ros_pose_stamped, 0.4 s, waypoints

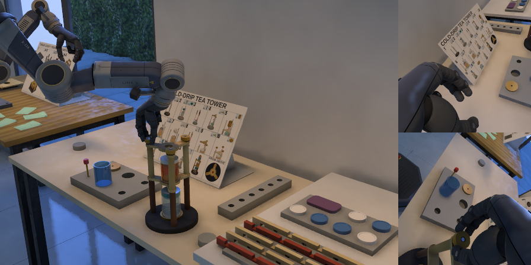R 430 -481 266, 0 -1 -100, -3 100 -1, 20, tips 16 29 124, 24 62 125, 6 66 125, -10 40 61, -21 40 55. L 463 158 396, -24 -35 -91, -82 58 0, 32, tips 15 -24 124, 24 -70 125, 6 -70 125, -10 -40 66, -21 -39 60. Base. Camera -239 -1643 772, 56 76 -35, 80 -60 -2
right_pose: {position: {x: 0.4299, y: -0.4814, z: 0.2656}, orientation: {x: 0.015, y: -1.000, z: 0.004, w: 0.000}}
right_gripper: {position: 0.0195}
right_thumb: {thumb_x: 0.0155, thumb_y: 0.0295, thumb_z: 0.1242}
right_index: {index_x: 0.0242, index_y: 0.0621, index_z: 0.1254}
right_middle: {middle_x: 0.0058, middle_y: 0.0658, middle_z: 0.1250}
right_ring: {ring_x: -0.0096, ring_y: 0.0402, ring_z: 0.0610}
right_little: {little_x: -0.0210, little_y: 0.0399, little_z: 0.0550}
left_pose: {position: {x: 0.4631, y: 0.1576, z: 0.3961}, orientation: {x: 0.449, y: -0.867, z: 0.100, w: 0.193}}
left_gripper: {position: 0.0316}
left_thumb: {thumb_x: 0.0147, thumb_y: -0.0235, thumb_z: 0.1242}
left_index: {index_x: 0.0236, index_y: -0.0702, index_z: 0.1255}
left_middle: {middle_x: 0.0061, middle_y: -0.0701, middle_z: 0.1247}
left_ring: {ring_x: -0.0098, ring_y: -0.0401, ring_z: 0.0659}
left_little: {little_x: -0.0212, little_y: -0.0388, little_z: 0.0597}
base: {forward: 0.0000, left: 0.0000, turn_left: 0.000}

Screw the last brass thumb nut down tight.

right_pose: {position: {x: 0.4307, y: -0.4817, z: 0.2657}, orientation: {x: -0.388, y: -0.921, z: 0.002, w: -0.001}}
right_gripper: {position: 0.0045}
right_thumb: {thumb_x: 0.0155, thumb_y: 0.0419, thumb_z: 0.1207}
right_index: {index_x: 0.0222, index_y: 0.0546, index_z: 0.1234}
right_middle: {middle_x: 0.0058, middle_y: 0.0593, middle_z: 0.1230}
right_ring: {ring_x: -0.0096, ring_y: 0.0407, ring_z: 0.0571}
right_little: {little_x: -0.0211, little_y: 0.0409, little_z: 0.0523}
left_pose: {position: {x: 0.4628, y: 0.1573, z: 0.3962}, orientation: {x: 0.449, y: -0.867, z: 0.100, w: 0.193}}
left_gripper: {position: 0.0319}
left_index: {index_x: 0.0237, index_y: -0.0710, index_z: 0.1254}
left_middle: {middle_x: 0.0061, middle_y: -0.0695, middle_z: 0.1247}
left_ring: {ring_x: -0.0099, ring_y: -0.0403, ring_z: 0.0654}
left_little: {little_x: -0.0209, little_y: -0.0388, little_z: 0.0597}
base: {forward: 0.0000, left: 0.0001, turn_left: 0.000}
